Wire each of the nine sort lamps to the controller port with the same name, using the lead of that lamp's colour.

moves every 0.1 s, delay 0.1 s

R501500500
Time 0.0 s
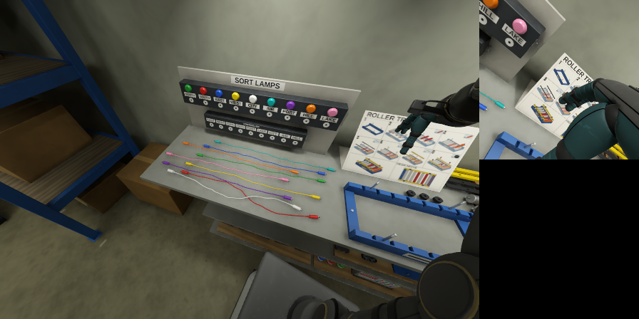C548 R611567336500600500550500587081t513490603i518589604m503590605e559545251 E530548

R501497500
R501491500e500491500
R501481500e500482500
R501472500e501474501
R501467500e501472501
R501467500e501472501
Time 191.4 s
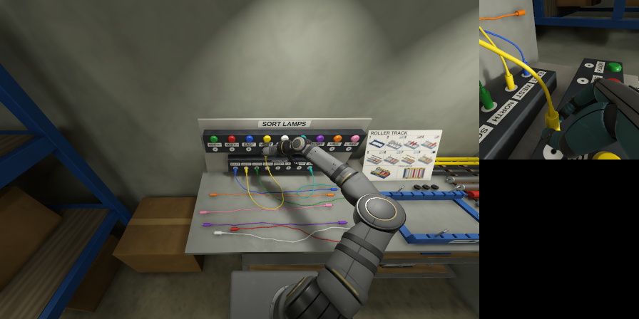C541 R536625409500571570400500500000t516533603i513555605m506537556e587588305 E500542

Rt501502499i500497499m500500498
Rt499500500i500498500m500501499
Rt498499500i500499500m500501501
Rm500500502
Rm500500503
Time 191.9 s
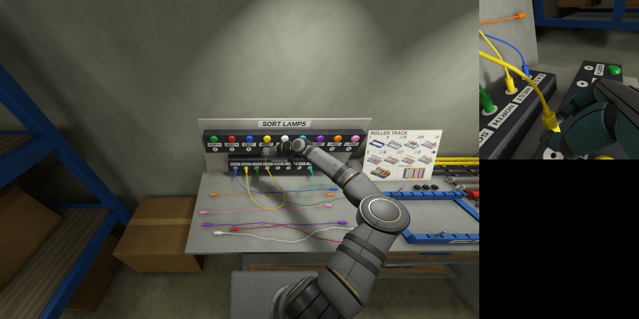C541 R536625408500571570400500500004t515530603i513555605m506537554e588587303 E500542

Rt499500501m500499503
Ri500499500m500500503
Rt499500501
R500500500m500500502
Ri500498500
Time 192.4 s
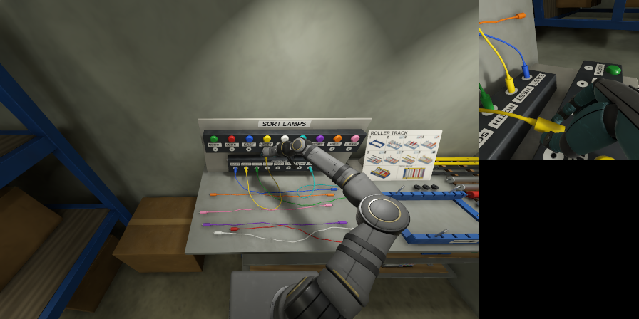C541 R536625408500571570400500500005t514529605i513555605m506537558e588587304 E500542

Rm500500502
hold
Rt500505499i501495499
Rt500507498i501493498m500500498
R502503497t500508498i501492498
R504511489m500500497
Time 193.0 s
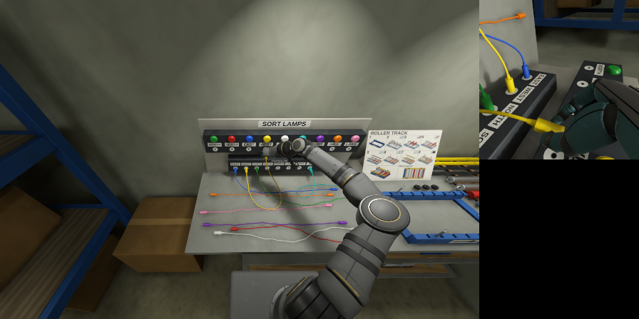C541 R536625408500571570400500500003t513530605i513553605m506537559e588587303 E500542

R508521482m500500497
R511531476
R513538475m500500498
R514544478
R515549484
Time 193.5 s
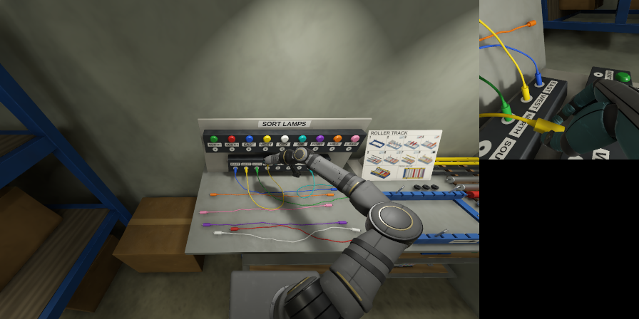C541 R539634402500571570400500500003t513530605i513553605m506537556e593589298 E500542

R516553491501500500500m500501499
R516555496
R516556498
R515554499
R514550501
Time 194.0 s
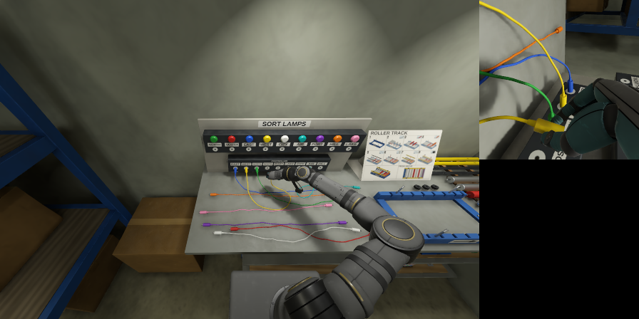C541 R545655397500570571400500500003t513530605i513553605m506538555e598600295 E500542

R511545504
R508537508
R504530511
R502524513
R501521514
